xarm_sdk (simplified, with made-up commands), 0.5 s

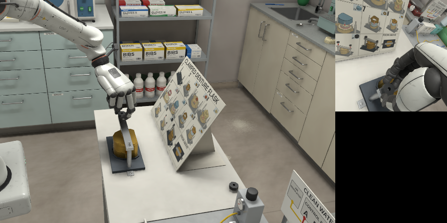R 549 165 130, 0 0 -100, 48 -88 0, 21, tips 22 45 176, 34 87 178, 8 87 178, -14 61 79, -31 59 72. Base. Camera 225 -909 824, 37 77 -52, 91 -40 6
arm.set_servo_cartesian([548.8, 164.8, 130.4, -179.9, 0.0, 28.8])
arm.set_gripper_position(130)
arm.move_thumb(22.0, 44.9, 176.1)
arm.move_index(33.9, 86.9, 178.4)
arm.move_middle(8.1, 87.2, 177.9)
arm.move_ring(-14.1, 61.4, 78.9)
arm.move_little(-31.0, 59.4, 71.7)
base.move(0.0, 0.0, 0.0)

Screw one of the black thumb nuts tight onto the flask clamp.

arm.set_servo_cartesian([550.4, 165.7, 130.2, -180.2, 0.3, -30.4])
arm.set_gripper_position(39)
arm.move_thumb(22.0, 56.9, 173.1)
arm.move_index(31.9, 75.7, 175.0)
arm.move_middle(8.1, 79.8, 174.9)
arm.move_ring(-14.3, 61.9, 78.5)
arm.move_little(-30.4, 59.3, 71.8)
base.move(0.1, 0.1, 0.0)
